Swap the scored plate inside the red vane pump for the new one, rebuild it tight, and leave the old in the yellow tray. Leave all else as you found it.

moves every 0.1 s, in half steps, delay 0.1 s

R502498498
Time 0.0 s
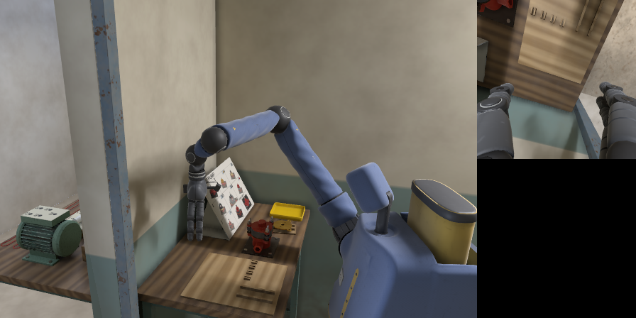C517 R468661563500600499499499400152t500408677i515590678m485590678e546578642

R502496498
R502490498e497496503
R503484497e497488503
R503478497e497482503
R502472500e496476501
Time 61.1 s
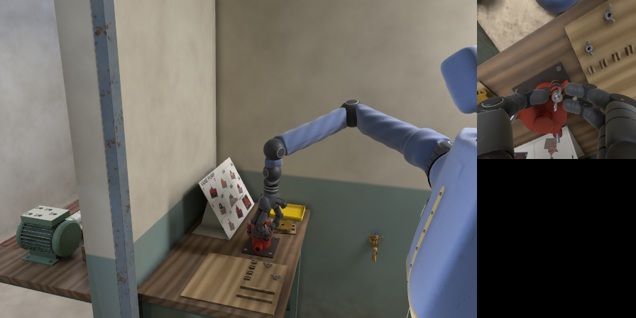C517 R537693611496600497426495433021t500477658i515521660m485521660e631573661

Rt500503500i500495500m500495500
Rt500503500i500495500m500495500
Rt500504500i500495500m500495500
Rt500504500i500495500m500495500
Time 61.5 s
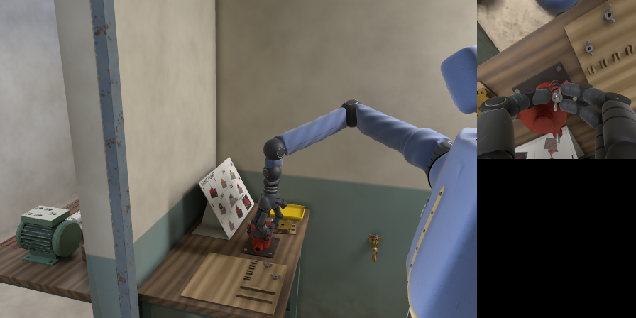C517 R537693611496600497426495433012t500480659i515515660m485515660e631573661

Rt500504500i500495500m500495500
Rt500500499i500500499m500499499
Rt500501498i500499499m500498498
Rt500503497i500498498m500497497
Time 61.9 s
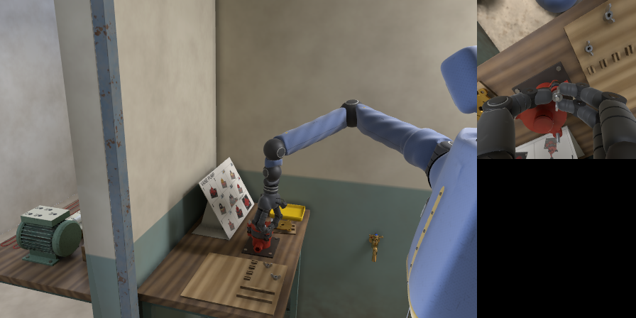C517 R537693611496600497426495433009t500482659i515513660m485513661e631573661

Rt500503498m500497498
Rt500504499i500497499m500497499
hold
Rt500503499
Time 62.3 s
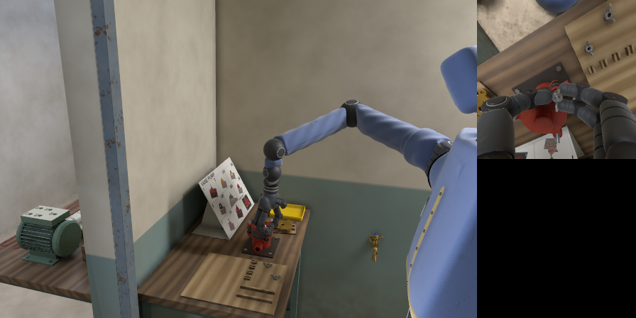C517 R537693611496600497426495433007t500483658i515513660m485512660e631573661

hold
R502496498t500502499i500498499m500497499
R502484498500496500500e502490500
R502472498500490500500
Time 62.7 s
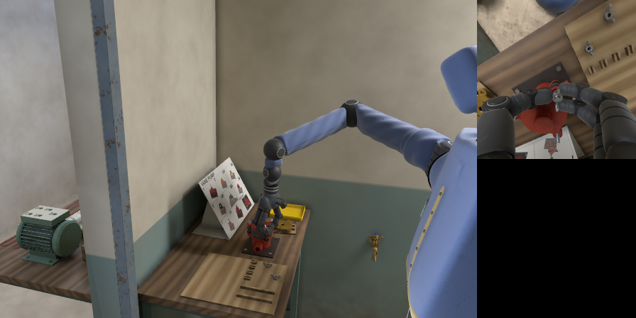C517 R537693611496600497426495433007t500483658i515513660m485513660e631572661

R502466498500488500500
R502470498500490500500
R502480498500494500500
hold
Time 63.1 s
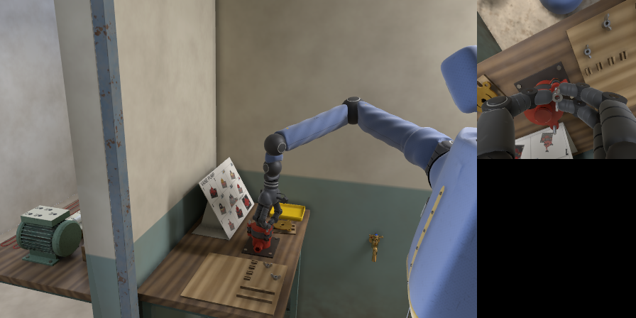C517 R537687611496600496432495427007t500482658i515513660m485512660e632569661

hold
hold
R502484491502498500500
R506474482502494500500
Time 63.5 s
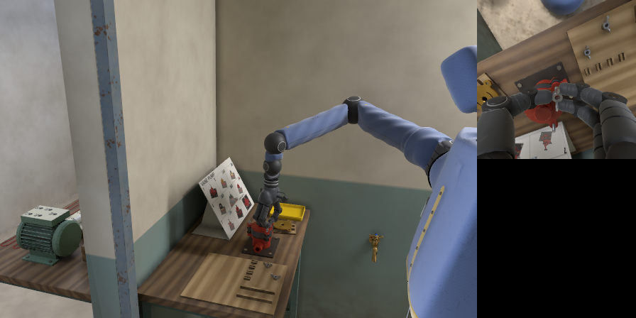C517 R537686611496600496432495427007t500482658i515513660m485512660e632569661

R517478453500482500500
R526494423500468500500e482496494
R533524405500460500500e467506489
R532556403500458498500e457522489
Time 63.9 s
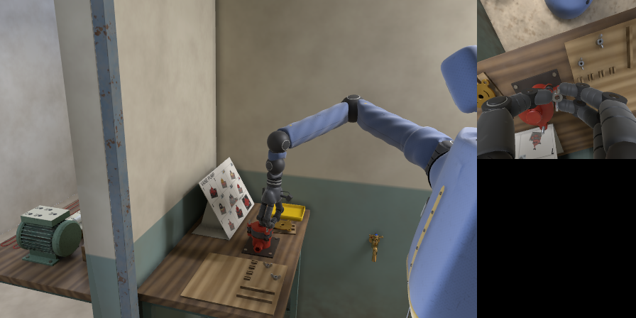C517 R541684598497600496446495416007t500482658i515513660m485512660e627568659

R530582412500462498500m500497498e448540485
R527596425498468500500e454550487
R523592444498476500500t500503499i500497499m500496498
R515576464498484500500
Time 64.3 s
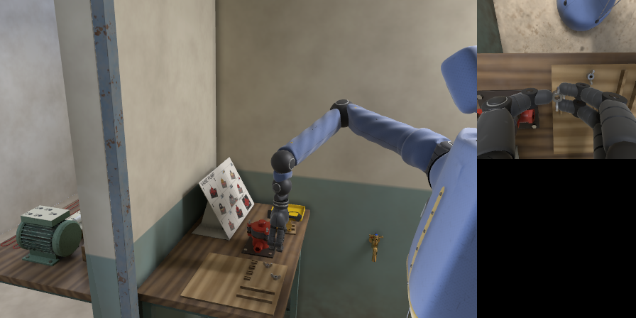C517 R548703580499600496471496404007t500482658i515513660m485512660e615577655

R508558482
R503544493
R502530498
R502516498t500502499i500499499m500498499e500510500
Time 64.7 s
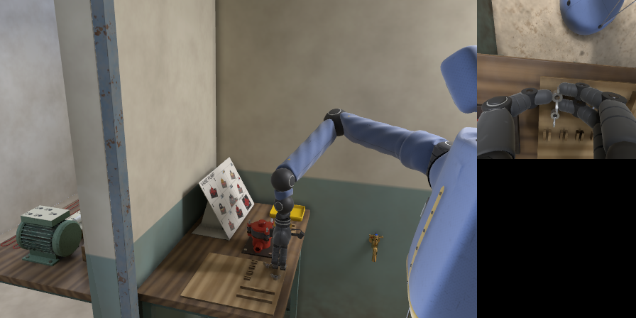C517 R549716577499600495475495403007t500482659i515512660m485512660e613584654

R502506498
R500500498500500502500
Ri500498499
hold
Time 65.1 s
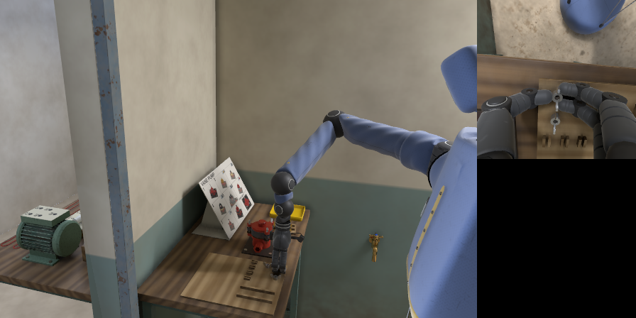C517 R549717577499600495476495403007t500482658i515513660m485512660e612584654

hold
Rt500501500i500499500m500499500
Rt500499500i500501500m500501500
Rt500497500i500502500m500502500
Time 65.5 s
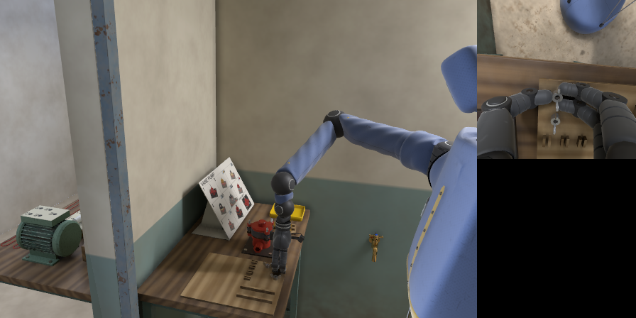C517 R549717577499600495475495403008t500482658i515513660m485513661e612584654

R502498498t500496500i500504500m500503500
Rt500495501i500505500m500505500
Rt500487502i500513500m500515500
Rt500478504i500519501m500520501
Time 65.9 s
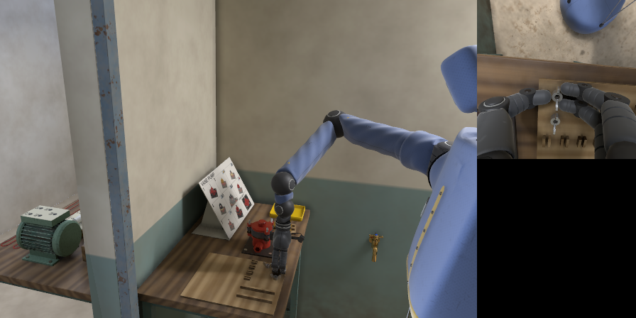C517 R549717577499600495475495403016t500479657i515518660m485517660e613584654

Rt500476505
Rt500480505
Rt500485504
Rt500489504
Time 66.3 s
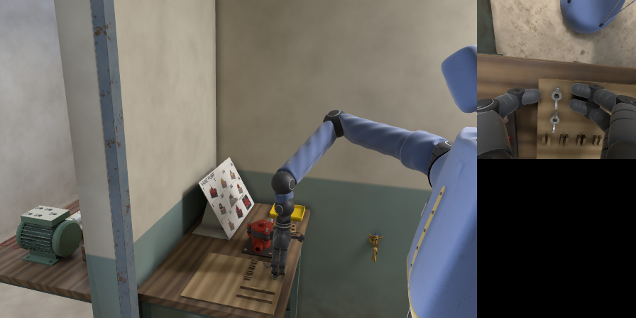C517 R549717577499600496476495403056t500456661i515535661m485535661e612584654

R500498498t500507499
Rt500512498i500501501
Rt500511497
Rm500501501
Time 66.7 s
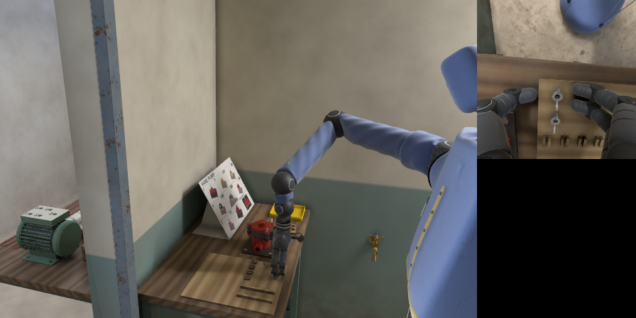C517 R549717577499600495475495403053t500460662i515535661m485535661e613584654

R501494496t500503500
R501482496t500502500
R502466498t500503499
R500440500m500499500
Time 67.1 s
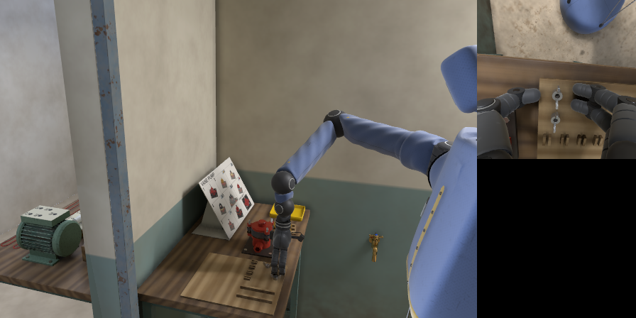C517 R549715577498600495475495403051t500463661i515536662m485536662e614582655

R497418507t500500499e519454504
R491404526500504500500t500499500e532444507
R484398548500506498500
R477402564500506498500
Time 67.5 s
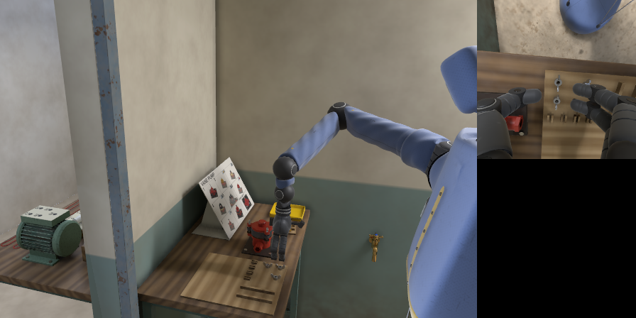C517 R547697582498600495474495404050t500463660i515536662m485535662e621571657

R475414575502508498500
R469434584502510500500e541474512
R465456593500510500500e535484509
R463476604500510498500e526492507
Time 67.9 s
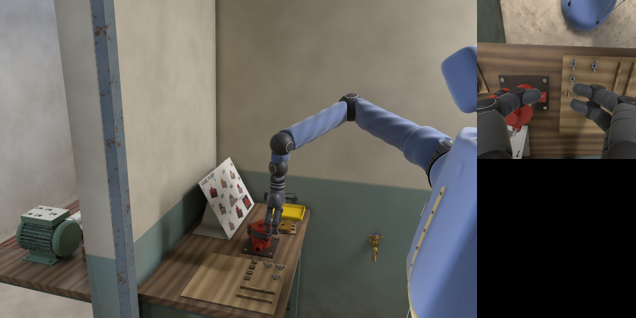C517 R541681599498600495468494405050t500463660i515536662m485535662e630565660

R461490606502512500500
R467502587502510502500
R478512562502508502500
R489528533
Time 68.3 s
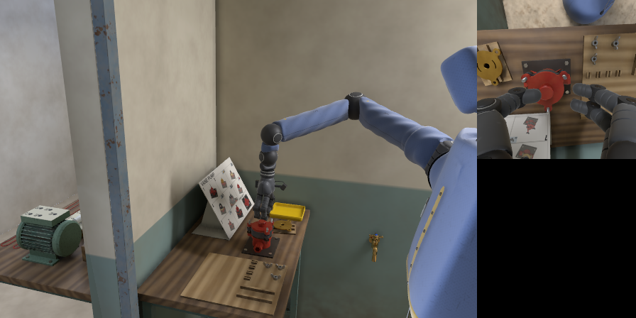C517 R533680621498600494461493408050t500463660i515536662m485535662e633566660

R496542511
R500542500
R500534498e492514500
R502524498
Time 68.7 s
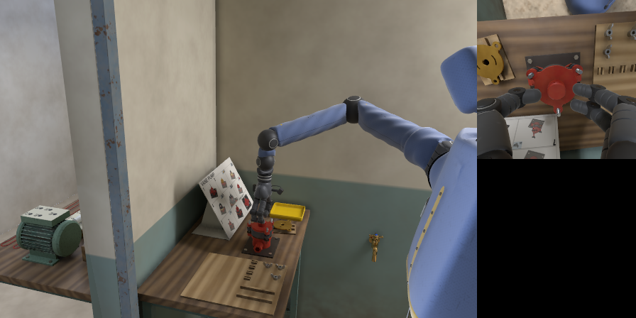C517 R532689624498600495460494409050t500463660i515536662m485535662e631570661

R501518496
R502510498
R502500498500500500500
hold
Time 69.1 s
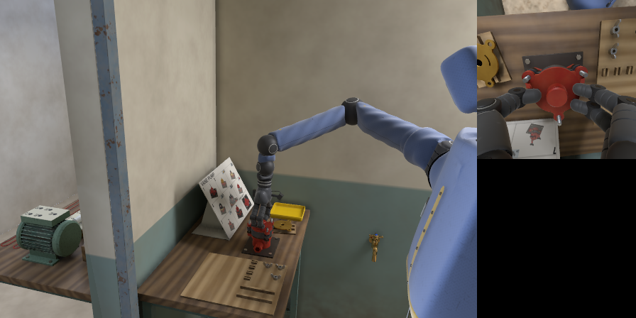C517 R532692624498600495460494409050t500463660i515536662m485535662e631571661

hold
Rt500504499i500496498m500496498
Rt500505499i500495498
Ri500495499m500496499
Ri500495500m500495500
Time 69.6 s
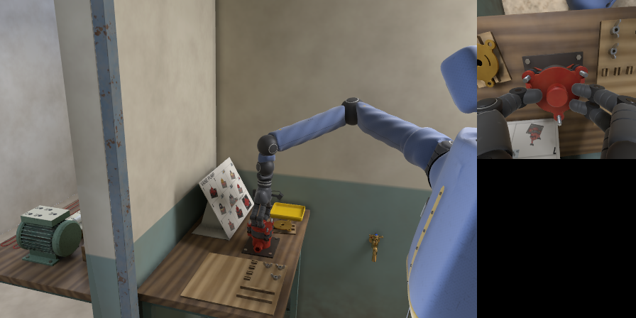C517 R532692624498600495460494409043t500467659i515532660m485532660e631571661

Rt500507500i500495500m500495500
Rt500506500i500495500m500495500
Ri500495500m500495500
Rt500502500i500495500m500495500
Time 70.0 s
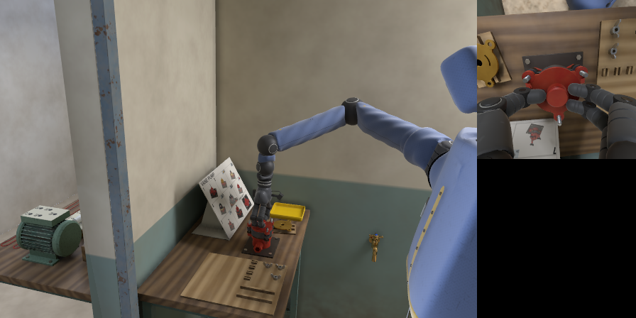C517 R532692624498600495460494409031t500473659i515526660m485526660e631571661

Rt500497500i500495500m500495500
Rt500498500i500499500m500499500
Rt500504497i500497498m500497498
Rt500509495i500494496m500493496
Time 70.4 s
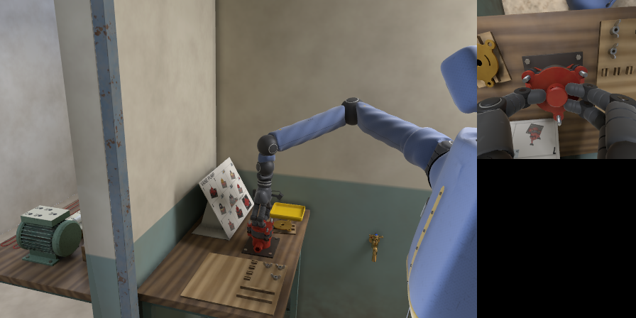C517 R532692624498600495460494409030t500471659i515524661m485523661e631571661

Rt500512494i500491495m500491495
Rt500510496
Rt500511496i500490496m500490496
hold
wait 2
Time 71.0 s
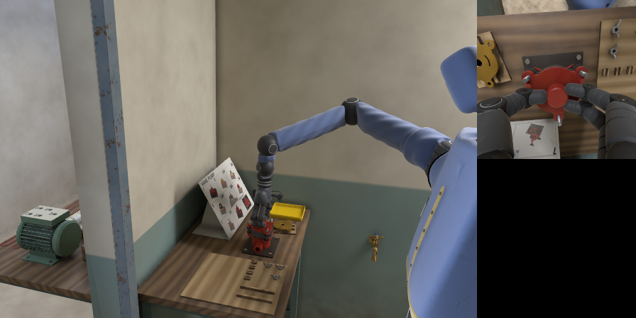C517 R532692624498600495460494409026t500474658i515523660m485523660e631571661

R502486498
R502472498
R502458498
R501452496
R501452496
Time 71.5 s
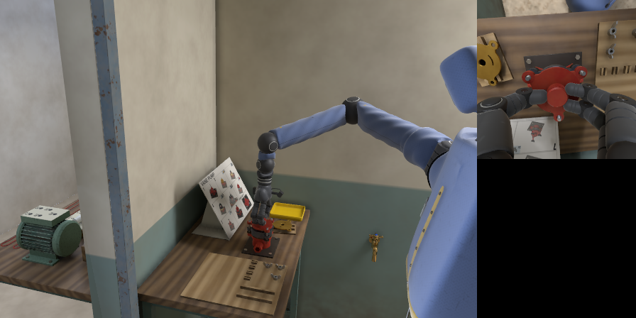C517 R532687624498600495460494409026t500475658i515523660m485523660e632569661

R502460498
R500476498
hold
hold
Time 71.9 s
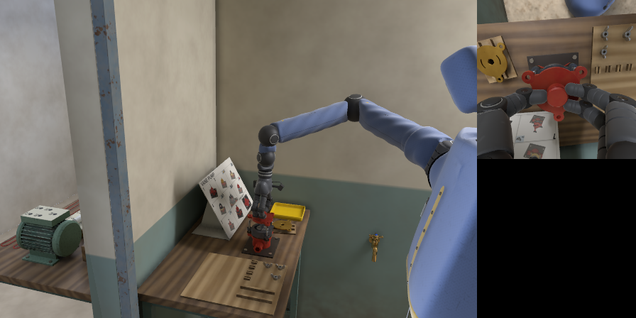C517 R532682624497600495460494409026t500475658i515523660m485523660e633567661

hold
R497484488
R489478476e484488493
R470482447e455488483
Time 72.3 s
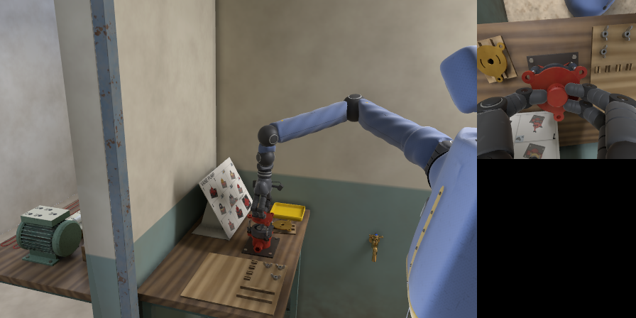C517 R531681623497600495460494409026t500475658i515523660m485523660e631565660

R454492418e429494472
R439498396e408500462
R433502386e401504456
R432510384e397508448
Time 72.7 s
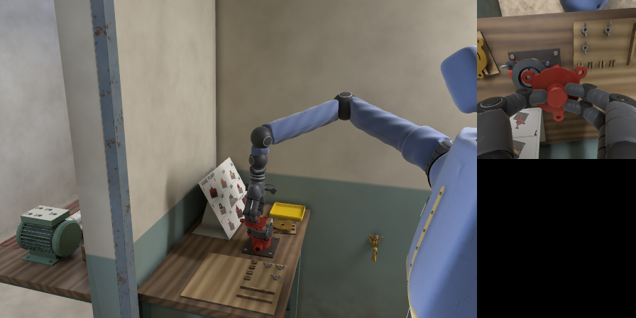C517 R520681605498600495460495409026t500475658i515523660m485522660e612564652

R437522387e400516446
R437532389e402524441
R438542391498502500500e403534437
R436548393e406538432
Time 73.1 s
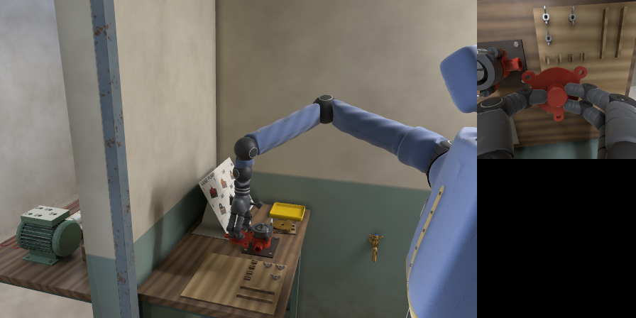C517 R505688580499600495459495409026t500475658i515523660m485522660e589569638

R436550393e409540427
R438550393e412544423
R441546396e420542421
R450542410e434540428
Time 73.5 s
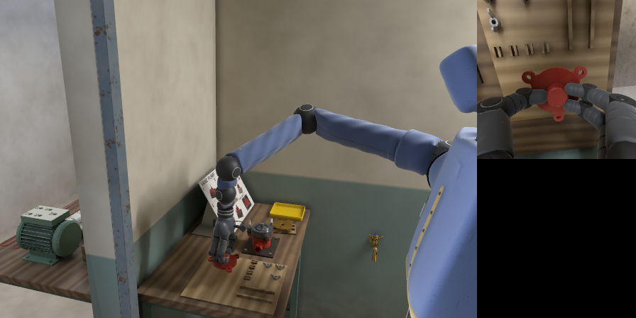C517 R490700557499600495459495409026t500475658i515523660m485522660e569577620

R463536430e451534443
R478530464
R494532489
R500524500
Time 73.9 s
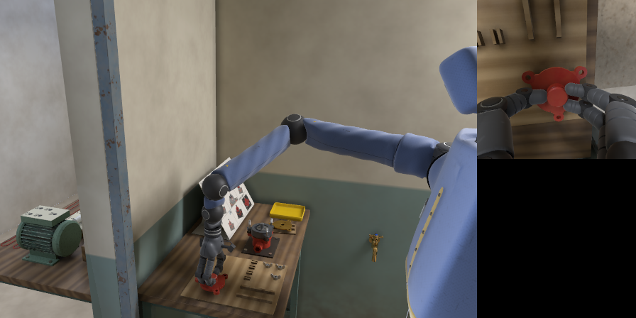C517 R483710544499600495459495409026t500475658i515523660m485523660e561583612

R502512500
R502502498
hold
hold
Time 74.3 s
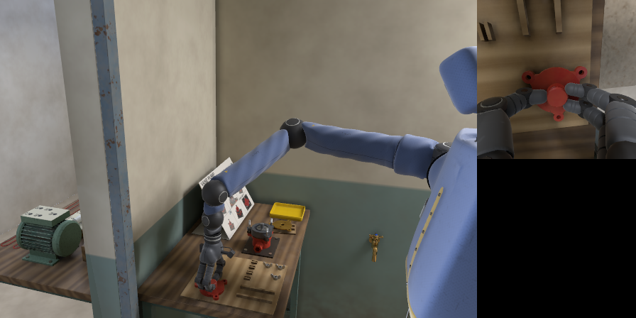C517 R483713544498600495459494409026t500474658i515523660m485522660e561585612

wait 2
R502498500t500508496i500492496m500492496
Rt500503499i500497499m500497499
Rt500499500i500501500m500501500
Rt500498500i500502500m500502500
Rt500496500i500503500m500503500
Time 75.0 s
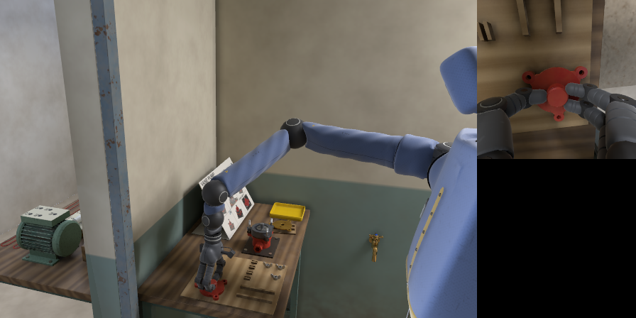C517 R483713544498600495459494409029t500473658i515525660m485524661e561585612

Rt500496500i500504500m500504500
Rt500493500i500509500m500509500
Rt500495500i500507499m500507499
hold
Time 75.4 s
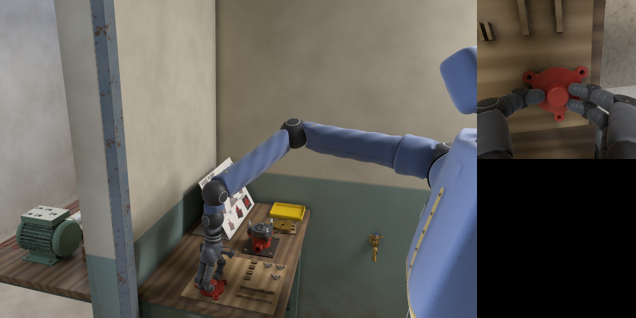C517 R483714545498600495459494409043t500467658i515532660m485532660e561585612

Ri500501500m500501500
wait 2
R502496498
hold
R502494498
R502484498
R502472498
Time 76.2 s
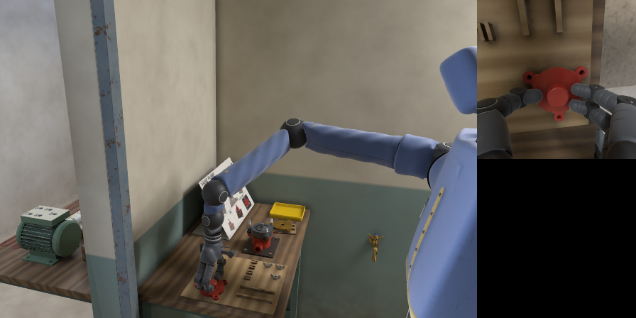C517 R483713545498600495459494409045t500466658i515533660m485533660e562584612

R502458498
R502448498
R500454498
R501468496e496478493
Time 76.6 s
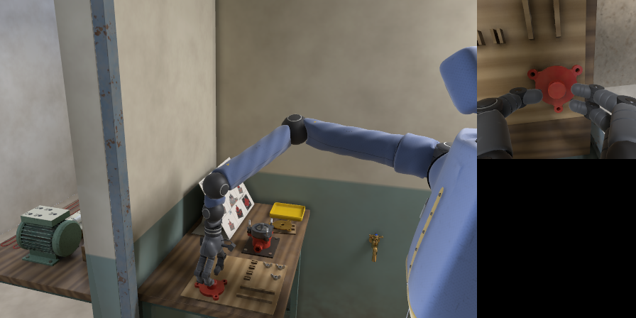C517 R483704545498600495459494409045t500466658i515533660m485533660e563579613

R501484496e497486495
Re497500497
hold
hold
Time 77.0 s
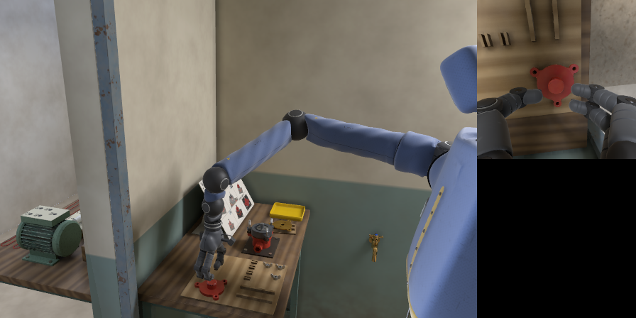C517 R483701544498600495459494409045t500466658i515533660m485533660e563577613

hold
R502496498t500494507i500506506m500507506
Rt500476518i500524517m500524517
Rt500457519i500544518m500544518
Rt500458511i500547510m500547510
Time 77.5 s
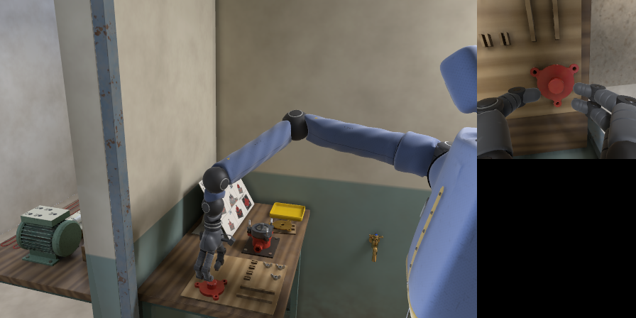C517 R483701544498600495459494409077t500450672i515550673m485550673e563577613

Rt500467500
Ri500514498m500514498
Ri500504499
hold
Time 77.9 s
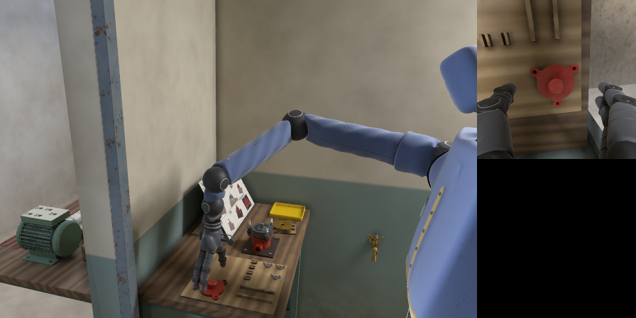C517 R483701544498600495459494409152t500409677i515589678m485590678e563577613

R502496500t500504500i500496500m500496500
R508490509t500513500i500488500m500488500
R517482521502500500500t500512500i500488500m500488500
R530474543t500510500i500489500m500489500
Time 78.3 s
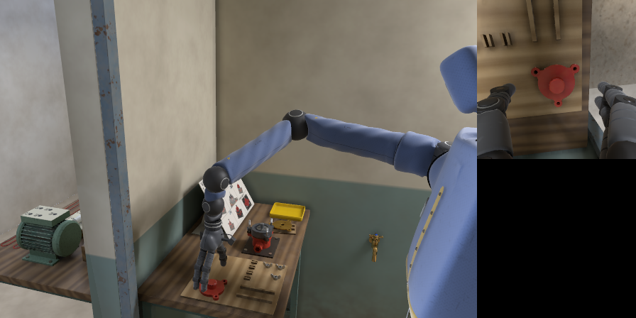C517 R484700546498600495459495409141t500418677i515581679m485581679e565576615

R542466565502498500500t500507500i500489500m500489500
R553458585t500506500i500489500m500489500
R559452596502498498500t500505500i500490500m500490500e574466570
R564450599t500506500i500496500m500496500e577464565
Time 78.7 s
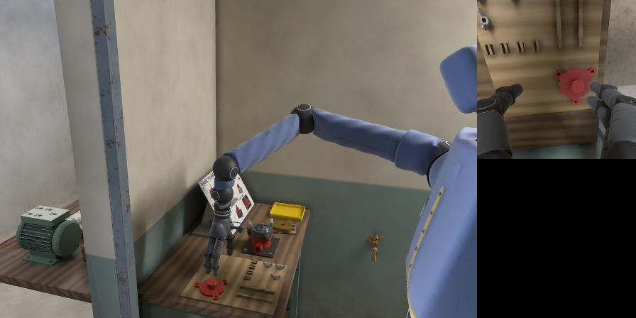C517 R494692562498600496460495409118t500427677i515568678m485568678e579570630

R564450599503498497500t500507500i500497500m500497500e581470564
R564456601t500504501i500494500m500494500e582476560
R565462603t500499500i500499500m500499500e586480557
R565470605503500497500t500502500i500498500m500498500e587488555
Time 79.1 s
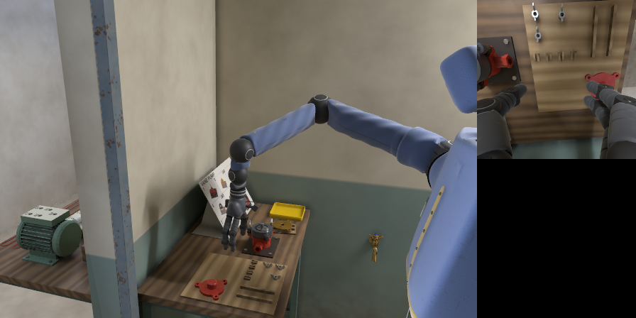C517 R508683585499600497461497408106t500433678i515562678m485562678e599563644

R567476604503498497500t500515500i500490500m500490500e586492549
R566486607503498497500t500502500i500502500m500501500e588498547
R565494605t500498499e584502541
R558498592504498499500e571482528
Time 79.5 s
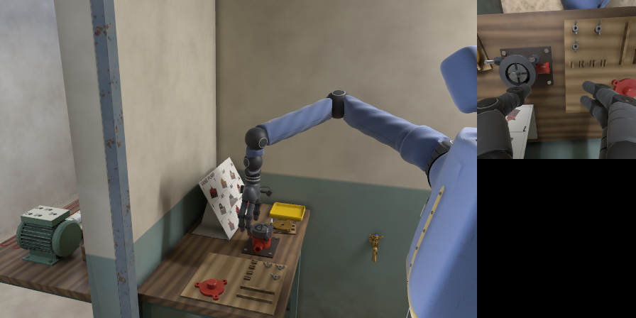C517 R523679609499600498462498408097t500439678i515559679m485559679e619562655

R551506575e557482518
R533518548e531502512
R515534523
R504546507
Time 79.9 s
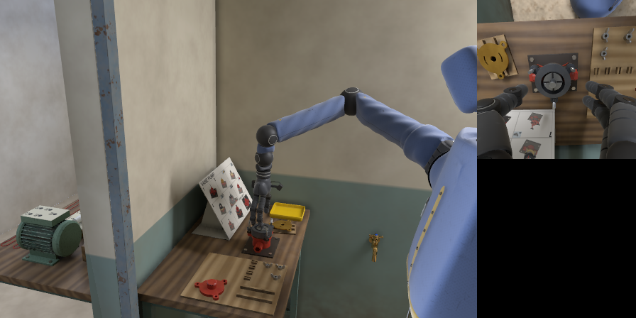C517 R532682623500600499463499407105t500435677i515563678m485563678e628561658

R502552502502500500500
R503546497e493536504
R501534496e497534505
R502526498
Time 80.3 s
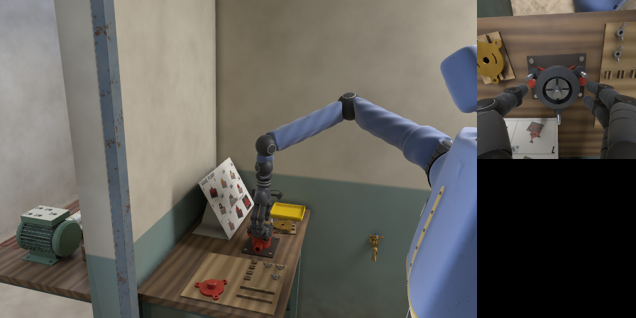C517 R532694624500600500463500407105t500435677i515564678m485563678e626568658

R502518498
R502510498
hold
hold
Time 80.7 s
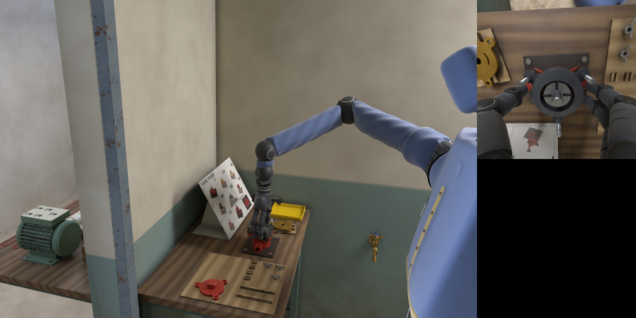C517 R532698624500600500463500407105t500435677i515564678m485563678e626569659

hold
Rt500511500i500493500m500493500
Rt500514500i500489500m500489500
Ri500489500m500489500
Ri500490500m500490500
